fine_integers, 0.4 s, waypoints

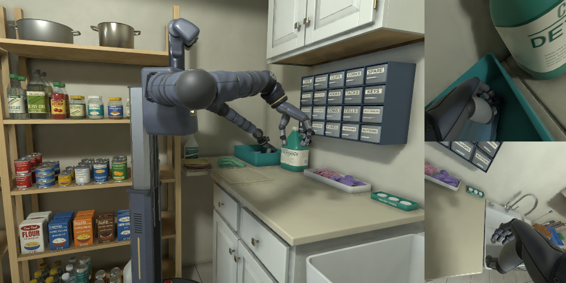R 526 -210 1178, 0 0 -100, 100 7 0, 40, tips 15 19 124, 21 74 125, 4 75 125, -13 75 122, -28 77 109. L 510 684 925, 1 0 -100, -88 -48 -1, 0, tips 16 -44 121, 21 -59 125, 3 -57 124, -13 -54 122, -28 -55 109. Base. Camera 405 -1047 1286, -18 97 -13, 98 18 1
52583,-20984,117759,21461,22928,-38,4031,1507,1940,12397,2093,7449,12523,429,7493,12489,-1299,7496,12206,-2781,7686,10884,50972,68381,92456,-26905,16045,-143,0,1636,-4353,12100,2085,-5912,12511,317,-5741,12425,-1282,-5420,12185,-2789,-5549,10939,0,0,0

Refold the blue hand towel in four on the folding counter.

52645,-20844,117766,21457,22923,-47,4034,1506,1927,12397,2092,7445,12521,429,7489,12485,-1299,7492,12203,-2785,7695,10884,49296,69583,96165,-27004,16034,-35,0,1870,-6496,11041,2012,-4087,11827,407,-4963,12119,-1283,-5275,12187,-2786,-5492,10939,-1,0,2
